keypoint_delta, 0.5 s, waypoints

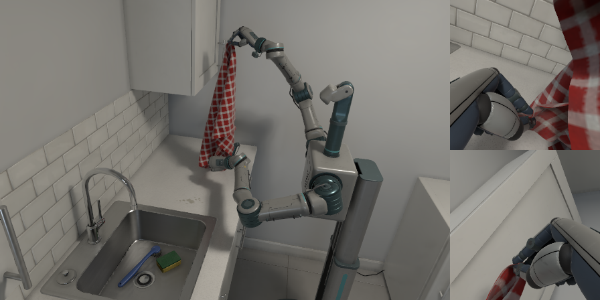R 39 245 1529, -73 42 53, -34 -91 25, 0, tips 17 42 123, 25 48 119, 7 48 124, -8 28 65, -17 31 56. L -13 839 1469, -11 52 85, 99 -1 13, 0, tips 14 -40 123, 18 -51 120, 6 -51 124, -8 -29 64, -17 -31 56. Camera 1881, 2 47 88, 100 -5 0

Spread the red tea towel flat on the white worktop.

R533515570472503441469503437t503532482i493489495m497484491r500500499l501500501 L427457481529520485519517492t506468482i502514495m498517490r500500499l501501501
